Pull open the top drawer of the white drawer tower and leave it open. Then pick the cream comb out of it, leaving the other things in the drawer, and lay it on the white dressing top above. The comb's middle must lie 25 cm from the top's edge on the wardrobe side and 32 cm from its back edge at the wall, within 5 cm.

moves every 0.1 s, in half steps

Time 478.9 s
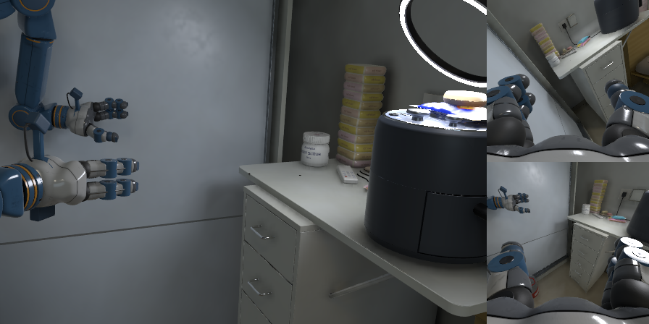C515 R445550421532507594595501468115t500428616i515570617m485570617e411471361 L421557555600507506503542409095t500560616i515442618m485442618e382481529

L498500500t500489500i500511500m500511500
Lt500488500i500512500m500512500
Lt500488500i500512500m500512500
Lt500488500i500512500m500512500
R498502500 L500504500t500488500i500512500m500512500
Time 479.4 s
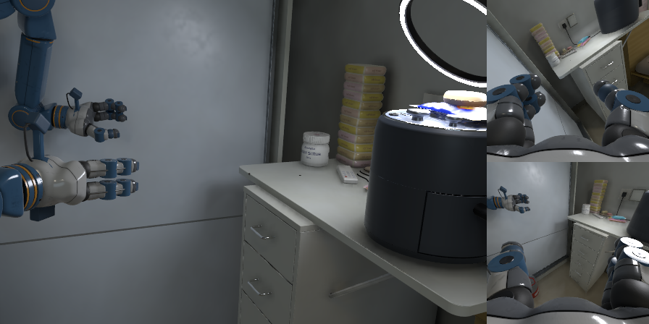C515 R445550421532507594595501468115t500428616i515570617m485570617e411471361 L421557555600507506503542409064t500544616i515458617m485458617e382481529

R498512500e500512500 L500512500t500488500i500512500m500512500e500514500
R500524500e498526500 L500524500t500488500i500512500m500512500e500526498
R500536500e498536500 L500536498t500487500i500512500m500512500e500536498
R500544498e502544500 L500544500t500488500i500512500m500512500e500544502
R500554498e506552497 L498552500t500495499i500504499m500504499e502552504
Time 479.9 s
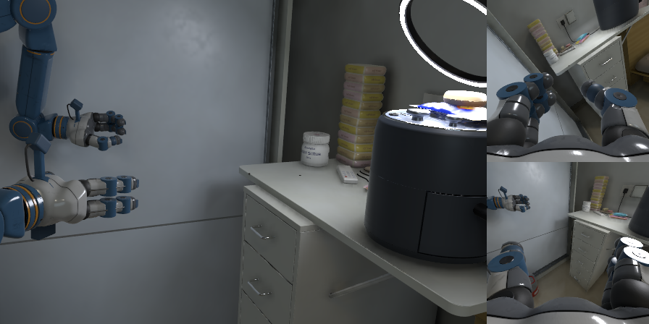C515 R445558421532507594595501468115t500428616i515570617m485570617e411479361 L421565555600507506503542409031t500527616i515473618m485473618e382489529

R500548500e504548498 L500548500t500489495i500510496m500510496e502548502
R500540500e500542500 L500542498t500497500i500504500m500504500e500542500
R498538500e498540500 L500538498t500495498i500504499m500504499e500540500
R498540500e500542500 L498540500t500492496i500506497m500506497e500540500
R500538500e500538500 L500538500t500502501i500499501m500499501e500538500
